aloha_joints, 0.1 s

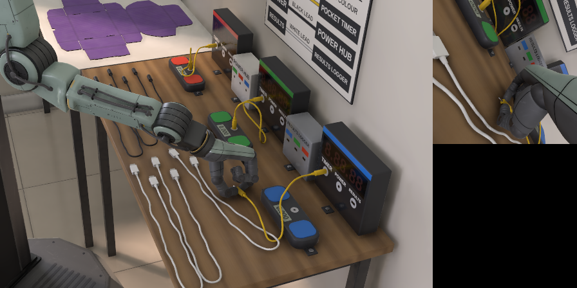R joints -8 3 80 29 -43 -72, 604 145 782, 38 -12 -92, 50 86 9, 0, tips 21 42 129, 25 68 130, 8 52 78, -14 50 70. Torso joints 755. Base. Camera 1005 -902 1702, -34 75 -57, 90 43 4
[-0.146, 0.057, 1.398, 0.504, -0.748, -1.264, 0.00, 0.021, 0.042, 0.129, 0.025, 0.068, 0.130, 0.008, 0.052, 0.078, -0.014, 0.050, 0.070, 0.755, 0.000, 0.000, 0.000]

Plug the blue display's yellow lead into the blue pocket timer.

[-0.161, 0.023, 1.437, 0.490, -0.745, -1.241, 0.00, 0.023, 0.047, 0.126, 0.025, 0.065, 0.129, 0.008, 0.054, 0.077, -0.014, 0.052, 0.068, 0.755, 0.000, 0.000, 0.000]
